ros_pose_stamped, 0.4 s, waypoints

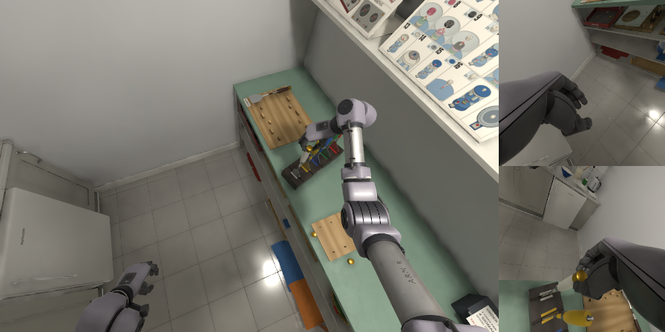R 598 -293 324, 0 -1 -100, 23 97 -1, 17, tips 14 32 124, 22 64 125, 5 62 125, -11 40 61, -27 38 56. L 195 337 214, -21 -1 -98, -98 4 21, 26, tips 15 -26 124, 22 -68 126, 5 -68 126, -11 -40 66, -27 -38 59. Base. Camera 221 -7 992, 44 -5 -90, -11 -99 0
right_pose: {position: {x: 0.5982, y: -0.2935, z: 0.3245}, orientation: {x: -0.115, y: -0.993, z: 0.006, w: 0.000}}
right_gripper: {position: 0.0165}
right_thumb: {thumb_x: 0.0142, thumb_y: 0.0316, thumb_z: 0.1240}
right_index: {index_x: 0.0220, index_y: 0.0639, index_z: 0.1251}
right_middle: {middle_x: 0.0050, middle_y: 0.0623, middle_z: 0.1248}
right_ring: {ring_x: -0.0114, ring_y: 0.0404, ring_z: 0.0613}
right_little: {little_x: -0.0271, little_y: 0.0378, little_z: 0.0559}
left_pose: {position: {x: 0.1948, y: 0.3368, z: 0.2137}, orientation: {x: 0.690, y: -0.716, z: -0.072, w: 0.078}}
left_gripper: {position: 0.0265}
left_thumb: {thumb_x: 0.0146, thumb_y: -0.0262, thumb_z: 0.1241}
left_index: {index_x: 0.0223, index_y: -0.0676, index_z: 0.1256}
left_middle: {middle_x: 0.0050, middle_y: -0.0677, middle_z: 0.1256}
left_ring: {ring_x: -0.0113, ring_y: -0.0398, ring_z: 0.0656}
left_little: {little_x: -0.0271, little_y: -0.0378, little_z: 0.0592}
base: {forward: 0.0000, left: 0.0000, turn_left: 0.000}

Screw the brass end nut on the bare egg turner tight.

right_pose: {position: {x: 0.5981, y: -0.2919, z: 0.3243}, orientation: {x: -0.531, y: -0.848, z: 0.003, w: -0.003}}
right_gripper: {position: 0.0018}
right_thumb: {thumb_x: 0.0166, thumb_y: 0.0474, thumb_z: 0.1192}
right_index: {index_x: 0.0210, index_y: 0.0545, index_z: 0.1226}
right_middle: {middle_x: 0.0050, middle_y: 0.0552, middle_z: 0.1222}
right_ring: {ring_x: -0.0115, ring_y: 0.0413, ring_z: 0.0569}
right_little: {little_x: -0.0272, little_y: 0.0388, little_z: 0.0525}
left_gripper: {position: 0.0267}
left_thumb: {thumb_x: 0.0146, thumb_y: -0.0261, thumb_z: 0.1241}
left_index: {index_x: 0.0225, index_y: -0.0676, index_z: 0.1256}
left_middle: {middle_x: 0.0050, middle_y: -0.0678, middle_z: 0.1256}
left_ring: {ring_x: -0.0115, ring_y: -0.0399, ring_z: 0.0652}
left_little: {little_x: -0.0274, little_y: -0.0379, little_z: 0.0586}
base: {forward: -0.0002, left: -0.0002, turn_left: 0.000}
